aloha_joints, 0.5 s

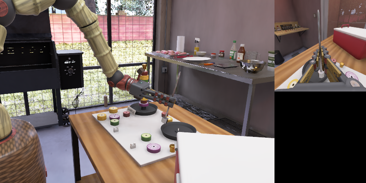R joints -12 22 42 88 -104 67 -29, 712 -109 169, 55 -80 -24, -82 -57 1, 5. Torso joints 300. Camera 117 -834 487, 49 82 -29, 86 -51 1
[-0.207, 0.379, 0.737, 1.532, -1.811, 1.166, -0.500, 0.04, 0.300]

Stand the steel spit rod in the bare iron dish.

[-0.167, 0.500, 0.811, 1.434, -2.095, 1.359, -0.343, 0.00, 0.300]
